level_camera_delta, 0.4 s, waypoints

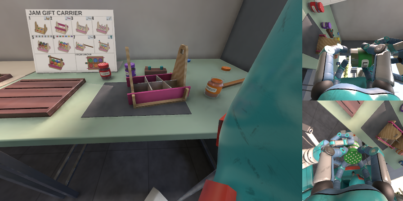R -222 -90 134, 6 100 -3, 100 -6 -3, 35, tips 0 -23 121, 24 0 122, 0 25 122, -25 0 122. L -221 -32 133, 51 0 86, -61 -71 37, 47, tips 0 35 123, 25 0 120, 0 -25 120, -37 0 123. Base. Head -49 38. Camera 184, 0 61 79, 100 0 0

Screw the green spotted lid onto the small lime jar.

R500499500500500500485t500531479i457500465m500456465r542500467 L500501500500500500472t500467483i468500482m500530483r549500470 B500500500
